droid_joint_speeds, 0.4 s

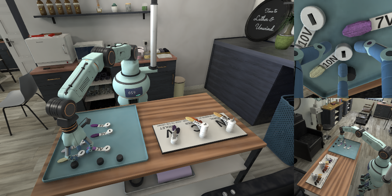R joints 27 69 38 2 68 -53, 618 -319 23, 0 -1 -100, 90 44 0, 44, tips 0 -31 146, 26 15 146, -26 15 146. Torso joints 309. Base. Camera 1089 -89 567, -83 16 -53, 21 98 -3

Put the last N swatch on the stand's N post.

[0.00, 0.01, -0.01, 0.00, 0.00, 0.00, 0.74, 0.000, 0.011, 0.000, -0.008, -0.005, 0.000, 0.010, -0.005, 0.000, 0.000, 0.000, 0.000, 0.000]
